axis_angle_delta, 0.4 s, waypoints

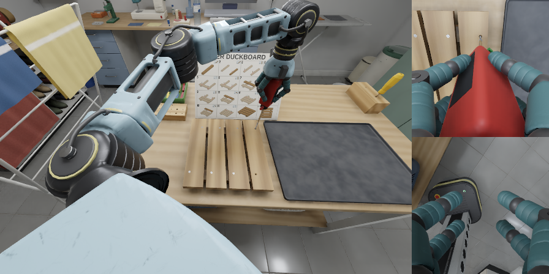R 389 -318 151, 0 0 -100, -20 -98 0, 36, tips 19 -26 131, 19 26 131, -19 26 131, -19 -26 131. L 581 207 227, 0 -1 -100, 67 -74 1, 15, tips 22 15 128, 19 -16 130, -19 -15 129, -19 18 131. Base. Head 44 52. Camera 109 52 553, 44 44 -78, 70 -71 0

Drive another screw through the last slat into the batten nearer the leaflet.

right position: 0.0 0.0 0.0; gripper: 3.6; index: 0.0 0.0 0.0; middle: 0.0 0.0 0.0; ring: 0.0 0.0 0.0
left position: 0.0 0.0 -1.2; gripper: 0.1; thumb: -0.3 -3.0 -1.8; index: -0.2 4.3 -3.1; middle: -0.2 4.3 -3.8; ring: -0.2 -4.6 -3.4
base: 0.0 0.0 0.0
head: -0.1 0.0
